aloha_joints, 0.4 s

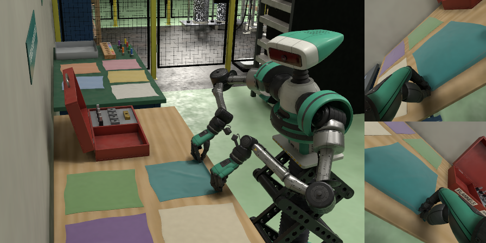R joints 78 59 -93 135 -150 77 -95, 417 -130 16, 1 0 -100, 100 0 1, 0, tips 13 39 125, 24 48 125, 7 49 126, -10 43 56, -22 42 51. L joints 32 44 -49 134 16 -91 61, 412 107 16, 0 -1 -100, -100 0 0, 0, tips 15 -40 125, 21 -51 126, 6 -47 125, -10 -42 56, -22 -42 51. Torso joints 229. Base. Camera 952 1464 951, -25 -88 -41, -96 26 2
[0.563, 0.763, -0.855, 2.342, 0.280, -1.584, 1.065, 0.00, 0.015, -0.040, 0.125, 0.021, -0.051, 0.126, 0.006, -0.047, 0.125, -0.010, -0.042, 0.056, -0.022, -0.042, 0.051, 1.353, 1.026, -1.632, 2.351, -2.622, 1.339, -1.665, 0.00, 0.013, 0.039, 0.125, 0.024, 0.048, 0.125, 0.007, 0.049, 0.126, -0.010, 0.043, 0.056, -0.022, 0.042, 0.051, 0.229, 0.000, 0.000, 0.000]

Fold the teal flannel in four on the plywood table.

[0.597, 0.748, -0.833, 2.336, 0.318, -1.613, 1.041, 0.00, 0.018, -0.072, 0.110, 0.019, -0.034, 0.118, 0.005, -0.036, 0.118, -0.011, -0.043, 0.056, -0.021, -0.041, 0.051, 1.381, 1.019, -1.606, 2.344, -2.571, 1.358, -1.688, 0.00, 0.019, 0.071, 0.111, 0.019, 0.033, 0.118, 0.004, 0.035, 0.118, -0.010, 0.043, 0.056, -0.021, 0.042, 0.051, 0.229, 0.000, 0.000, 0.000]
